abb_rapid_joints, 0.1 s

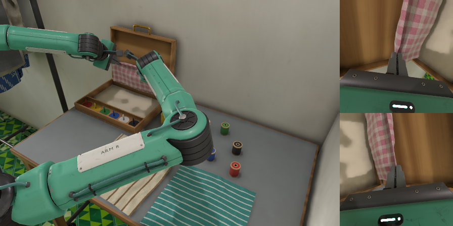R joints 114 55 -110 97 -100 37 -40, 757 -286 160, 75 31 -58, 64 -12 76, 2. L joints 114 -2 -112 67 -108 60 -18, 792 -103 159, 77 -3 -64, -64 12 -76, 2. Torso joints 457. Base. Camera -108 -674 676, 75 27 -61, 34 -94 0
T_ROB_R: MoveAbsJ [114.2,55.0,-110.5,96.8,-99.9,36.9,-40.4], vmax, fine, tool0;
T_ROB_R: g_MoveTo 1.9;
T_ROB_L: MoveAbsJ [113.9,-1.9,-112.4,67.3,-108.4,60.0,-17.8], vmax, fine, tool0;
T_ROB_L: g_MoveTo 1.9;
Set_torso [457.1];
Set_base [0.0,0.0,0.0];

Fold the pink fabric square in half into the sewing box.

T_ROB_R: MoveAbsJ [114.8,54.8,-111.6,96.8,-100.7,35.8,-39.7], vmax, fine, tool0;
T_ROB_R: g_MoveTo 3.2;
T_ROB_L: MoveAbsJ [113.7,-2.0,-112.7,67.3,-109.2,59.6,-17.2], vmax, fine, tool0;
T_ROB_L: g_MoveTo 2.7;
Set_base [-0.1,0.3,0.0];
